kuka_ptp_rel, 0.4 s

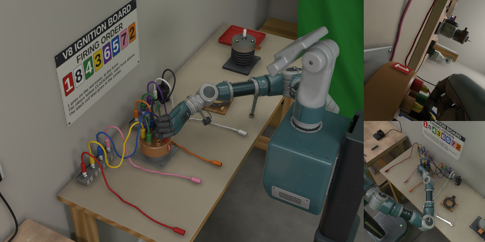R joints 43 58 -55 110 117 -25 -134, 561 -66 112, 86 42 -29, -44 90 -3, 5, tips 18 33 106, 18 60 108, 7 45 63, -10 43 56, -22 42 51. Torso joints 674. Base. Camera -128 1003 1209, 36 -68 -64, -88 -48 0

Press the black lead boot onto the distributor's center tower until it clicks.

PTP_REL {A1 2.31, A2 5.15, A3 -2.49, A4 5.97, A5 -3.50, A6 1.09, A7 9.16}
GRIP(13.4)
SET_thumb({thumb_x -0.5, thumb_y -6.3, thumb_z 0.6})
SET_index({index_x -1.2, index_y 6.8, index_z -0.4})
SET_middle({middle_x 0.0, middle_y 0.1, middle_z 5.1})
SET_ring({ring_x 0.2, ring_y -1.9, ring_z 3.7})
SET_little({little_x 0.1, little_y -1.7, little_z 3.2})
